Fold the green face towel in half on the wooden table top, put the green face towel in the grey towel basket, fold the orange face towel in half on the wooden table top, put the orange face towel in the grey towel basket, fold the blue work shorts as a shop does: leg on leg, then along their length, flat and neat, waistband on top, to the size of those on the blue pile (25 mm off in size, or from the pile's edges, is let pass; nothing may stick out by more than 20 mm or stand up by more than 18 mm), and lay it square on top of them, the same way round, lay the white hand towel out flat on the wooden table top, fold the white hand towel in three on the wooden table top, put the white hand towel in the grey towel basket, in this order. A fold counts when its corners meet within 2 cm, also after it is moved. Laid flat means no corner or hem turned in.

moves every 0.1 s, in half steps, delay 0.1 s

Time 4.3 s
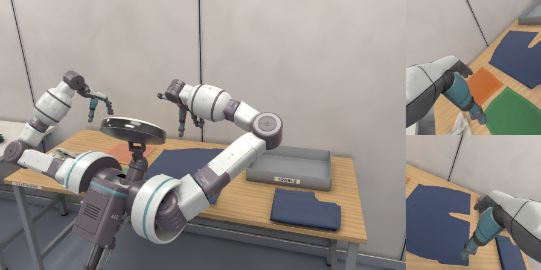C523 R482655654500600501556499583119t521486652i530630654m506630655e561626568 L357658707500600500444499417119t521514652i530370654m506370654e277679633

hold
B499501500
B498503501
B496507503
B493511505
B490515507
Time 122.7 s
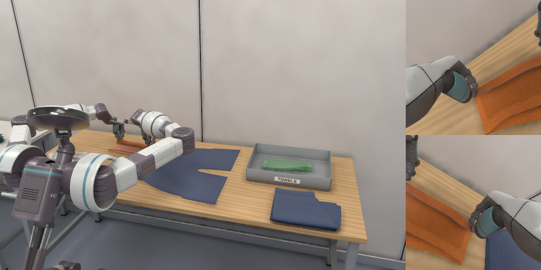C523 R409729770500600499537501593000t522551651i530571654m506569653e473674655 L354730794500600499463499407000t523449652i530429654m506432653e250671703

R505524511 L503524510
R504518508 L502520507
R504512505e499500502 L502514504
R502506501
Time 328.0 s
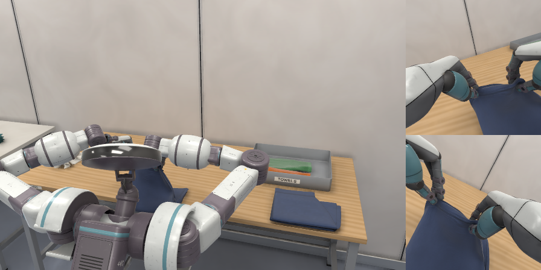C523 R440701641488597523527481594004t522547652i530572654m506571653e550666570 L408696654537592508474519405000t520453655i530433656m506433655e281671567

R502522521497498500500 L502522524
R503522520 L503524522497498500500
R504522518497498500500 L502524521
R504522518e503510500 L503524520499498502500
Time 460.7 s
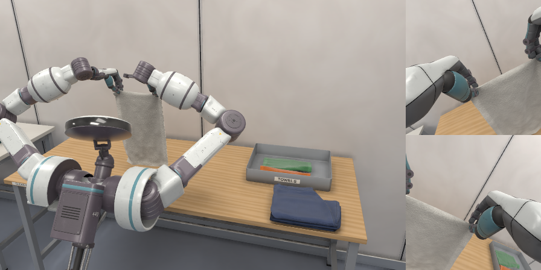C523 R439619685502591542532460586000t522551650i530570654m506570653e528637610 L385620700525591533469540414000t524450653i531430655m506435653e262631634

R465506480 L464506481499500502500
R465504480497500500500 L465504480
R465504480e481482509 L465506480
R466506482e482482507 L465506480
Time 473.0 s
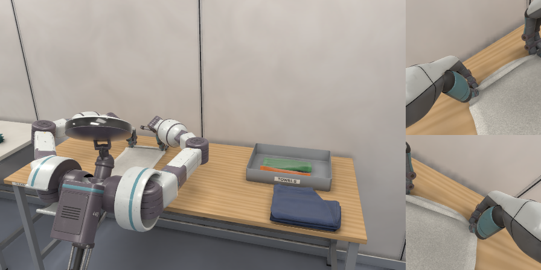C523 R430735769495600508534494594000t522551650i530570654m506569652e490682643 L377737784509600503467506406000t524450653i531430655m506435653e293666668

R499504502489500505500 L499504502489502505500
R500506500492500501500 L500504500492500504500
R502504501494500501500
R500504500
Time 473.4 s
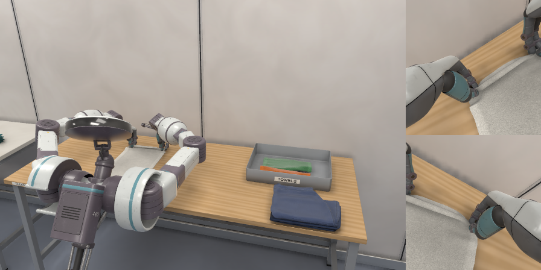C523 R430735769492600499534503594000t522551650i530570654m506569652e487681645 L377737783505600494466497406000t524450653i531430655m506435653e297666670

hold
hold
R500502500504500498500
R500500500510500497500
R500498500515500493500
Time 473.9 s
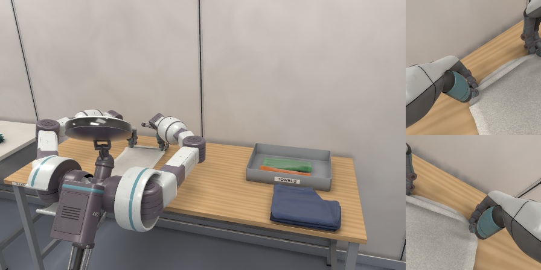C523 R430735769492600500534503594000t522551650i530570654m506569652e487681645 L377737783505600494466496406000t524450653i531430655m506435653e297666671

R499494502518500493500
R499492502520500493500
R500492503520500493500
R500494503520500493500
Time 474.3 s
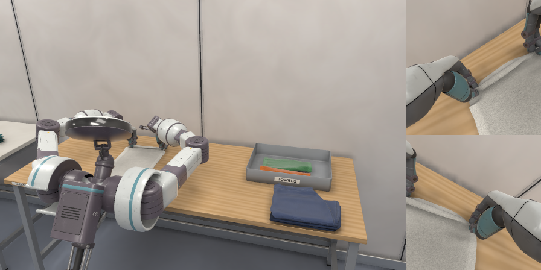C523 R430734770497599512534490594000t522551650i530569654m506569652e491681643 L377737783505600494466496406000t524450653i531430655m506435653e297666671

R499492504520500493500e515496493
R501492506520500493500e516496492
R501492506520500493500t501508498e512498494
R502496504520500493500
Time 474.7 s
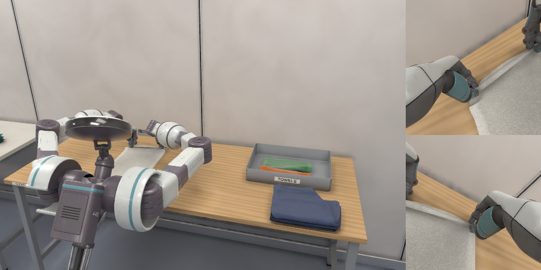C523 R430732771502596526533474591000t522551650i530569654m506570653e494680642 L377737783505600494466496406000t524450653i531430655m506435653e297666671

R500496503520500493500
R500502500514500495500t501509497
R498506499510500497500m500498499
R501510496i499491497
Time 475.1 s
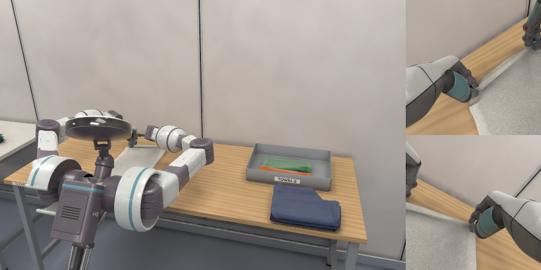C523 R431731772506592538531462587000t522551651i530569654m506570653e496682641 L377737783505600494466496406000t524450653i531430655m506435653e297666671

R499514492500500500500
R497510490494500501500
R495508489490500503500i500491497
R495506489489500505500
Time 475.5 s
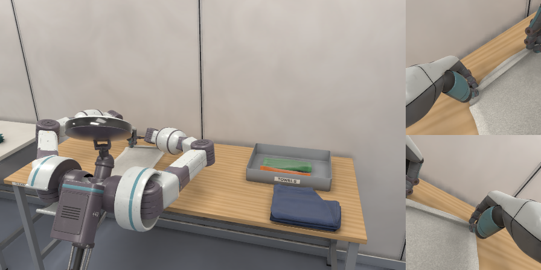C523 R430733770507592539531461586000t522551651i529569654m506570653e497683640 L377737783505600494466496406000t524450653i531430655m506435653e297666671

R498506489486500505500
R498504489486500505500m500498500e499488502
R497504490486500505500
R498504493484500505500
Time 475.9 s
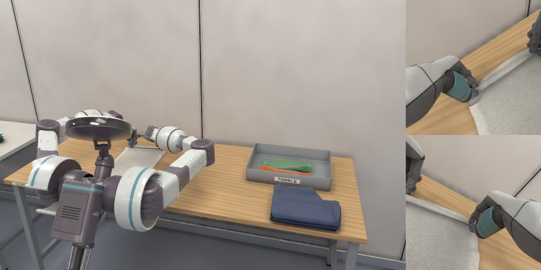C523 R430734768504595531532469589000t522551651i530569654m506569653e497682640 L377737783505600494466496406000t524450653i531430655m506435653e297666671

R498504496481500506500t501510497m501498499
R500504497480500507500
R500504497480500507500
R500504500481500506500m500497499
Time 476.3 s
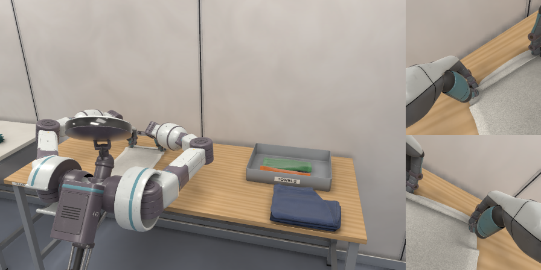C523 R429735766500598519533482592000t522551651i530569654m506569653e495681641 L377737783505600494466496406000t524450653i531430655m506435653e297666671

R500504500484500505500i499490497
R500504500486500505500
R500506500490500503500t501511496
R500506500m500497499
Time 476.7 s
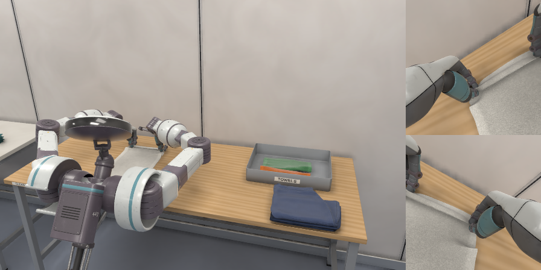C523 R429735765495600508534494594000t522551652i529568654m506568653e492681643 L377737783505600494466496406000t524450653i531430655m506435653e297666671

Ri500490496
hold
hold
R499502502503500500500e504494498
R499498502507500498500
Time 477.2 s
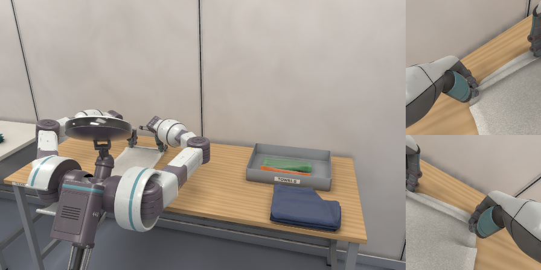C523 R429735765495600506534496594000t522551652i530568654m506568653e492681643 L377737783505600494466496406000t524450653i531430655m506435653e297666671

R499492502514500495500
R499488502518500493500
R499486502520500493500
R499488502520500493500
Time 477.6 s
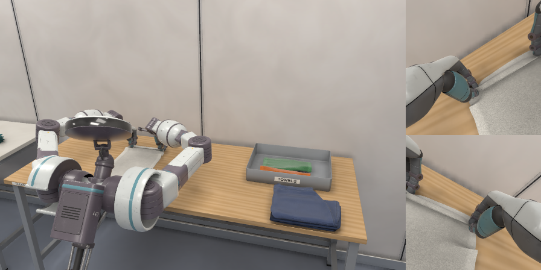C523 R429734766498599514534487593000t522551652i530567654m506568653e494680642 L377737783505600494466496406000t524450653i531430655m506435653e297666671

R499490502522498494500
R500492503522498494500e520500490
R500492503522500494500e517500490
R500492503522500494500e512504494
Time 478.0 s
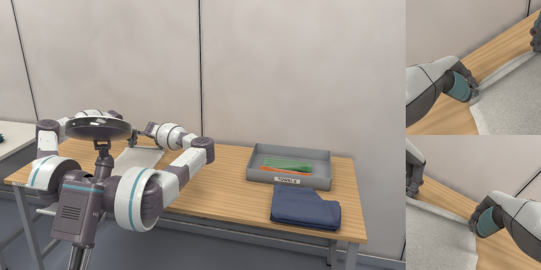C523 R429731767502596529532472590000t521552651i530565653m506568653e498680640 L377737783505600494466496406000t524450653i531430655m506435653e297666671

R499492502523500492500e513508492
R500494503523500492500e509510494
R499496502524498495500
R500498503522498494500
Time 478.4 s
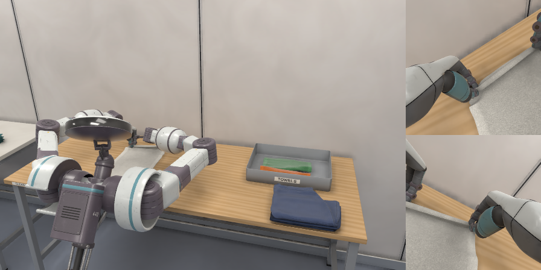C523 R429729768507589545530456584000t521552651i530565653m506568654e500681639 L377737783505600494466496406000t524450653i531430655m506435653e297666671

R502500504520500493500
R501498506519500494500
R500500503514500498500e504506498
R500500500510500497500
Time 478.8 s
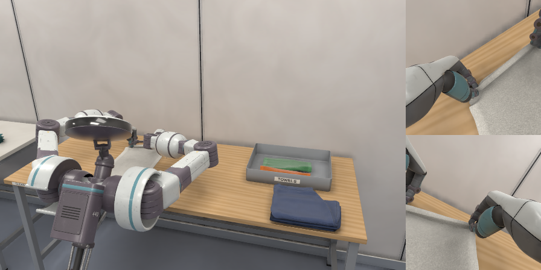C523 R429727769510581557527442577000t521552651i530565653m506569654e501685638 L377737783505600494466496406000t524450653i531430655m506435653e297666671

hold
hold
hold
hold
hold
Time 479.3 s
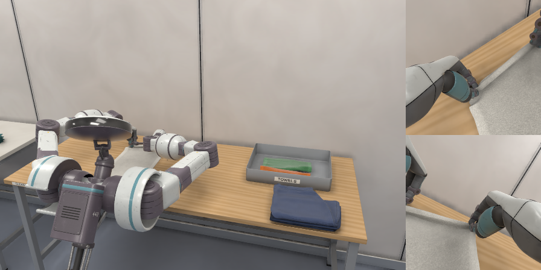C523 R429727769511579561527439574000t521552651i530565653m506569654e501685638 L377737783505600494466496406000t524450653i531430655m506435653e297666671

R500502503
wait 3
R500504500
R500508500
R500512497
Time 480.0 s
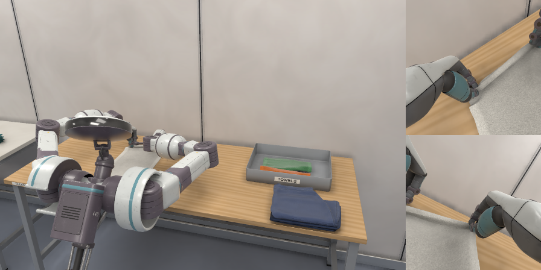C523 R429727769511579561527439574000t521552651i530565653m506569654e501685638 L377737783505600494466496406000t524450653i531430655m506435653e297666671

R500514497499500502500
R498514496
R500512497497500500500
R500512497493500502500
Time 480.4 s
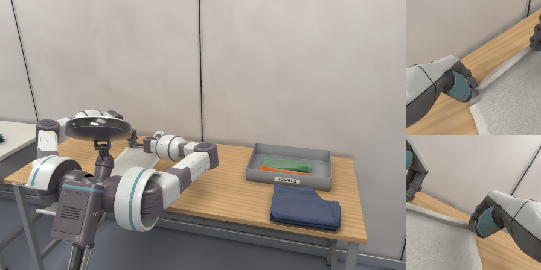C523 R429730768511579560527439575000t521552651i530565653m506569654e501687638 L377737783505600494466496406000t524450653i531430655m506435653e297666671

R500510497488500503500
R498508499484500505500
R497506498481500506500e494482505
R497506498481500506500
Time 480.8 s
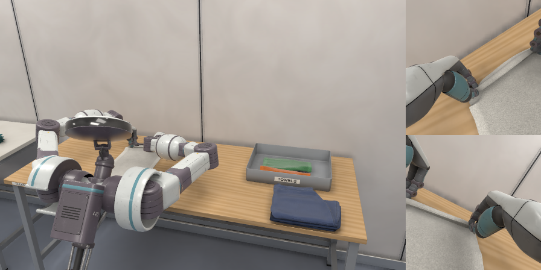C523 R429732768509584554528446579000t521552651i530565653m506569654e501687638 L377737783505600494466496406000t524450653i531430655m506435653e297666671

R500504497479502505500
R501504498479502505500
R500502500481500506500
R499504502480500507500
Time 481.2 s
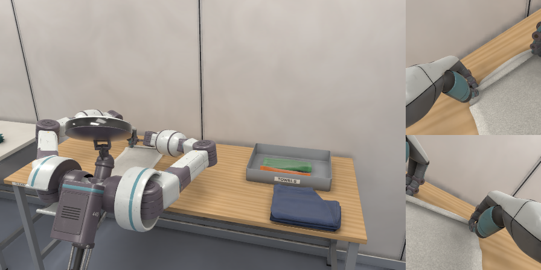C523 R428734766506591542531459586000t521552651i530565653m506568653e499683639 L377737783505600494466496406000t524450653i531430655m506435653e297666671

R499504502478500506500e485484507
R499502502479500505500
R500500500481500506500
R502504501480502507500
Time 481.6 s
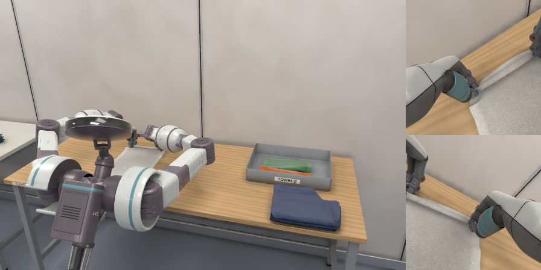C523 R428734766502596528532473591000t521552651i530565653m506568653e497681641 L377737783505600494466496406000t524450653i531430655m506435653e297666670

R502504504478500506500
R500504503479500505500
R500504503481500506500
R502504504482500507500
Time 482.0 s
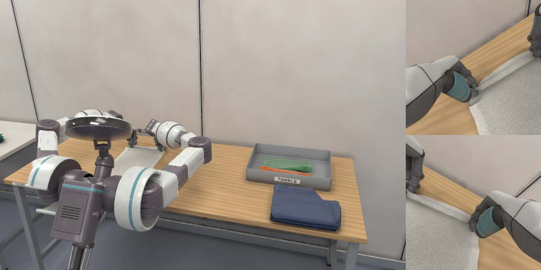C523 R428735766498599514533488593000t521552651i530565653m506568653e493680642 L377737783505600494466496406000t524450653i531430655m506435653e297666670

R502504504485500507500
R500504503488500503500
R502504501490500503500
Re496494502
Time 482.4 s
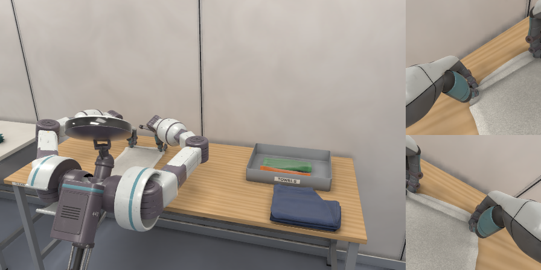C523 R428735766494600503534500594000t521552651i530565653m506568653e490680644 L377737783505600494466496406000t524450653i531430655m506435653e297666671

hold
hold
hold
R499504502
R499504502498500499500t501506498i500497499m500498499 Lt499490497i499510497m500501500
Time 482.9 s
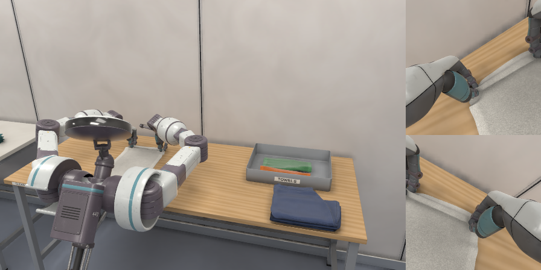C523 R428735766493600501534502594000t521552651i530565653m506568653e489679644 L377737783505600494466497406000t524450653i531430655m506435653e297666671

R499504502497500498500t500497501i500504501m500503501 L500504503499500502500t498500499i499502499m500495501
R500504503497500498500t500493502i500507502 Lt498503500i499500499
R500504503498500496500t500489502i500511502m500507501 L500504503t498507500i500496499m500491501
R502504504498500496500t501494501i500508502m500504501 Lt498504501i500498500m500494502
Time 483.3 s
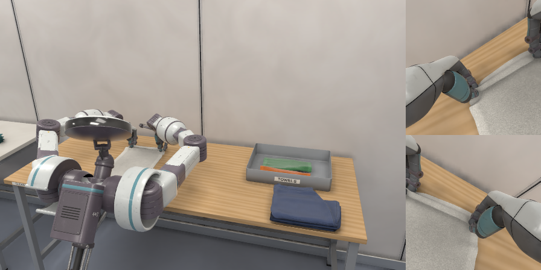C523 R428735766493600499534503594000t521550652i530566653m506570654e488679644 L377737783505600494466496406000t523452653i530430655m506433653e298666671

R502506504t500494501i500512502m500506501 L500502503499500502500t498507501i500495500m499491502
R504506505497500498500t500499500i500509501m500503500 Lt499506501
Rt500496500i500513501m500506500 L502504504t499509500i500492500m499489501
R504506505497502498500t500499500i500510501m501502500 L502504504t500503499i500498500m500494501
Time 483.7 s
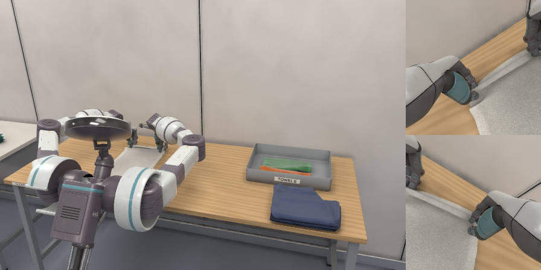C523 R428735766495600497533504594013t521542653i530573654m506576655e486679645 L377737784504600493466495406012t521459654i530426654m506426654e299666671

Rt500496500i500512501m501504500 L502504504499500502500t500504499i500497500m500492501
R504506505498500499500i500511502 L502504504i500498500m500493501
R504506505498500499500t500496500i500511502m500503500 L501504506i500496500m500492501
R504506508t500497500i500510502m500502500 L501504508t501502500i500495500m500492501
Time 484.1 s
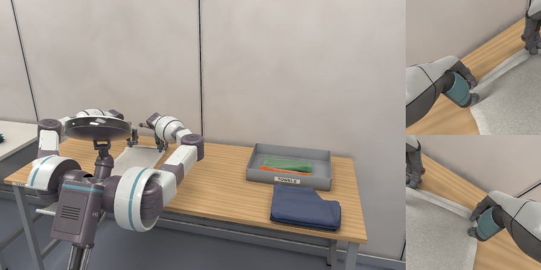C523 R428735766496600496534505594022t521539653i530579653m506581655e484679646 L377737784503600493466495406022t521464653i530422654m506420654e300666671

R504506508498500499500t500497500i500511502m500502500 L501504508
R506508509t500497500i500511502 L501504508t501502501i500496501m500494502
R509508509498500499500 L501504508m500496502
R507508510t500497500i500510501m500500499 L503504510499500502500t500502500i500497500m500496501
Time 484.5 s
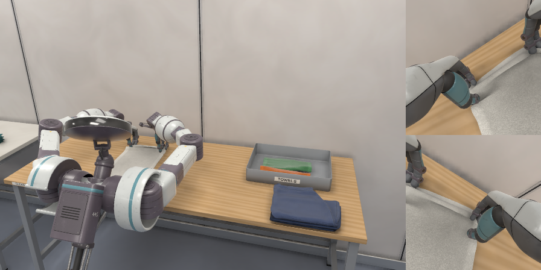C523 R429735767496600495534506594028t521535653i530582654m506585655e483679646 L377737785503600493466495406029t521465653i530417654m506415654e301666672

R509508511 L502504511i500498500
R511508513t500497500i500510501m500500499 L503506512t500502500
R511508513498502499500 L503504512498500499500t500502500i500498500
R511508513i500510502 L503504512t500502500m500497501
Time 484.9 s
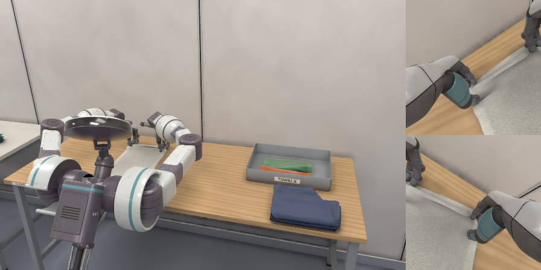C523 R430735769497600495533506594034t521532653i530585654m506587655e482679646 L377737787503600493466494406033t521467653i530414655m506413654e303666673

R509508514498500499500 L501504513
R509508514m500498499 L502504511499500502500
R507508510498500499500i500508501m500497499 L501504508i500501500m500499501
Ri500507501m500496499
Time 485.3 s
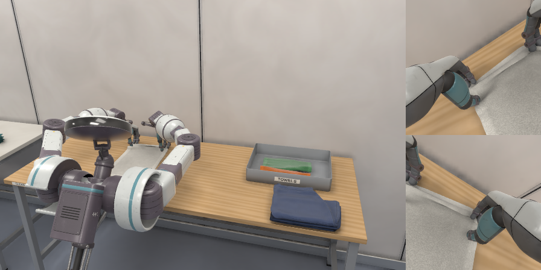C523 R432735771497600494533507594037t521531653i530587655m506588655e480679647 L378737789503600492466493406036t521469653i530412655m506412655e305667674

Lt500498500i500502500m500501500
Lt500494499i500504499m500502499
Ri500506501m500496500 Lt501493499i500504499
R503504502 L500500503t500496499
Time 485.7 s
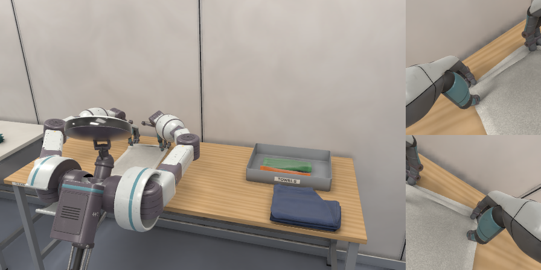C523 R432735771497600494533507594036t521531653i530587655m506587654e479679647 L378737789502600492466493406031t521466653i530415654m506414654e306667674

R503496502i500506501 L500494503t500505501i500498501m500500501
R503486500i500505501m500497499 L500484500
R503476500 L500474497501500498500
R502470497504500501500i500502500m500499499e516480495 L499468494504498498500
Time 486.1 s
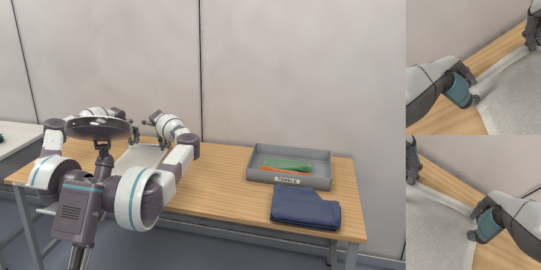C523 R432733771497600494534507594036t521531653i530591656m506584654e479678647 L378735789502600492466493406034t521468653i530415655m506414655e306666674

R499468494509498501500i500499500m500501500 L496468492507498498500
R500472490510498500500i500495499m500502501 L493470490507498498500
R497472490509498501500i500494499m500502501 L491472486507498498500
R500476490509498501500 L491474486508496496500
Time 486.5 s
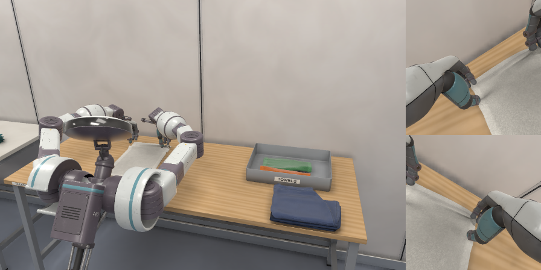C523 R432727770497600499533502595035t521531653i530589655m506584654e484675646 L377728788504600496467498406035t521469653i530414655m506414655e301663672

R500480490507496500500 L489478485507496498500
R500486490504498501500 L492482487504498498500
R498490493503498502500 L494486491504500498500
R500496497 L496494495
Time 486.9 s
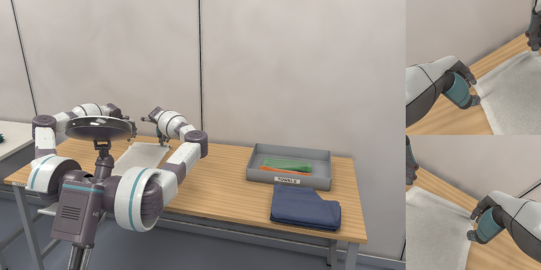C523 R432723768496600504531497595034t521531653i530586655m506585655e489673644 L375724785506600501469503405035t521469653i530414655m506414655e295660669

hold
R500500500500500500500
hold
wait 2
R502502504t501499500m500501500 L500502500t500501500i500499500m500499500
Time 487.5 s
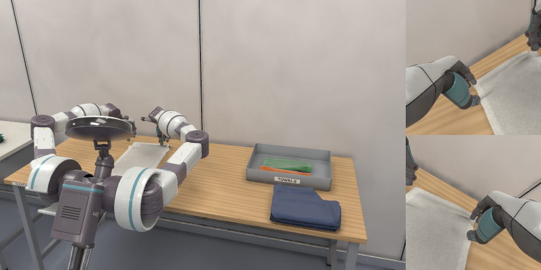C523 R432722768496600505531497595034t521531653i530586655m506585655e490673643 L375723784506600502469504405035t521469653i530414655m506414655e293659668

R504502508500498500500t501498500i500501500m500502500 L500504500500498500500
R505504514500496500500 L503504500t500503500i500497500m500497500
R507504518500494500500 L503504500499496502500t500501500i500500499m500499500
R507506518500492500500t500499500i500501500m500501500 L503506500t500504500i500497500m500496500
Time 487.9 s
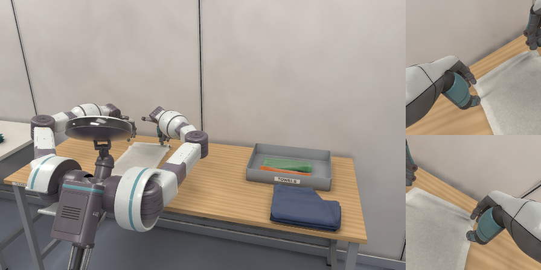C523 R433723770496600504529497596037t522529653i530586655m505587655e490674644 L375724784506600502470504405038t521471653i530412655m506412655e293659668

R508506516500492500500t500499500i500501500m500501500 L503508500499496502500t500501500i500499500m500499500
R507506515500494500500i500502500m500501500 L503508500t500504500i500496500m500496500
R505504516501494498500t500499500 L503506500500498500500t500501500i500499500m500500499
R505506514501494498500t500498500m500501500e492498504 L503508500500498500500t500504500i500496500m500497500
